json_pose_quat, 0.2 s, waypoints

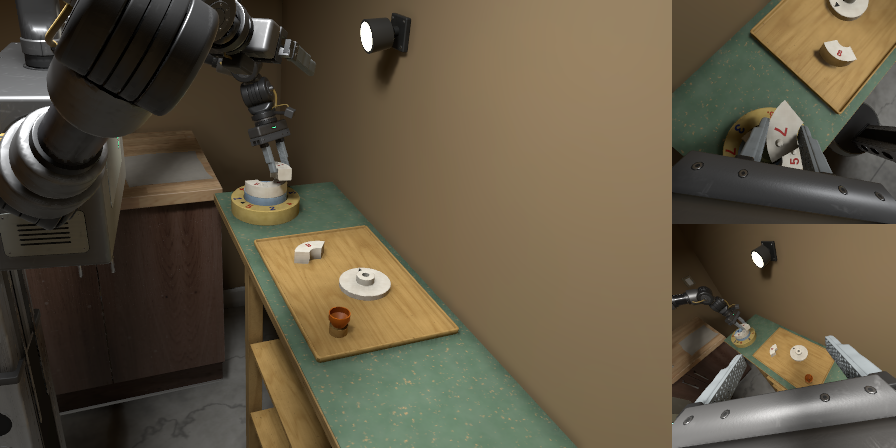R 396 -97 583, 57 66 -50, 78 -62 7, 110. L 505 507 162, 26 -33 -91, -79 -61 0, 40. Base. Camera 254 -1030 797, 24 86 -46, 97 -23 6
{"right": {"position": [0.396, -0.097, 0.583], "rotation": [0.190, -0.772, -0.390, -0.465], "gripper": 0.110}, "left": {"position": [0.505, 0.507, 0.162], "rotation": [0.096, 0.877, -0.430, 0.194], "gripper": 0.040}, "base": [0.000, 0.000, 0.000]}

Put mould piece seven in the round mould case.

{"right": {"position": [0.396, -0.097, 0.584]}, "left": {"position": [0.505, 0.588, 0.159], "rotation": [0.085, 0.897, -0.386, 0.198], "gripper": 0.030}}
